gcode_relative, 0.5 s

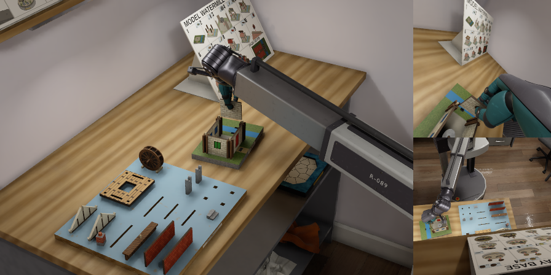R 661 -530 991, -3 -1 -100, -18 -98 2, 0, tips 14 39 122, 22 54 121, 5 54 122, -8 29 64, -17 31 56. Base. Camera 336 1049 1954, 20 -80 -56, -97 -24 -2

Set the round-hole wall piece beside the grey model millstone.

G91 G1 X0.1 Y0.7 Z-8.5 A0.7 B-0.7 C0.0 S0.0
